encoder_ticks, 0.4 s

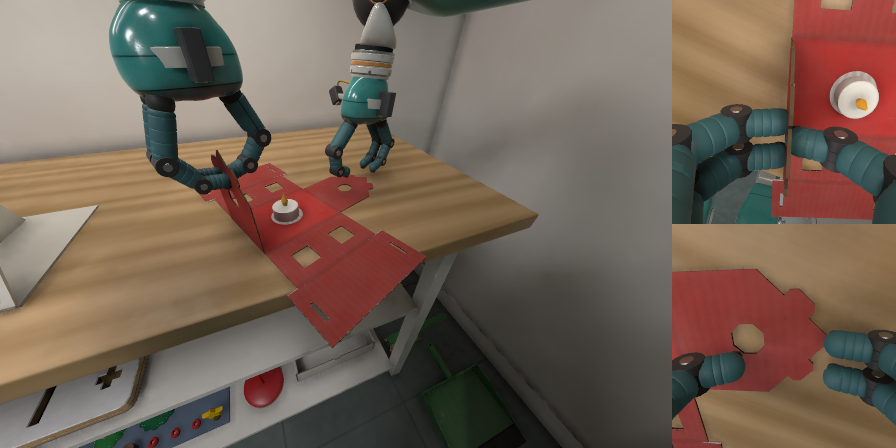R joints 69 72 -57 104 84 -78 125, 474 -275 21, -3 11 -99, 20 -97 -11, 45, tips 0 -32 129, 12 31 130, -12 31 130. L joints 93 23 -63 92 -106 99 6, 434 -58 81, -1 0 -100, 19 -98 -1, 0, tips 0 10 129, 12 -4 130, -12 -4 130. Torso joints 422. Base. Head -32 39. Camera 174 -45 206, 66 -41 -63, -53 -85 0
2838,2871,1404,3229,3008,1162,3465,45,0,-32,129,12,31,130,-12,31,130,3109,2309,1333,3100,847,3177,2121,0,0,10,129,12,-4,130,-12,-4,130,422,0,0,2048,1687,2491

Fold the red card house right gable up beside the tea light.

2827,2861,1398,3220,2994,1175,3460,46,0,-32,129,12,31,130,-12,31,130,3109,2309,1333,3099,847,3177,2121,0,0,-3,119,12,9,122,-12,9,122,422,0,0,2048,1687,2491
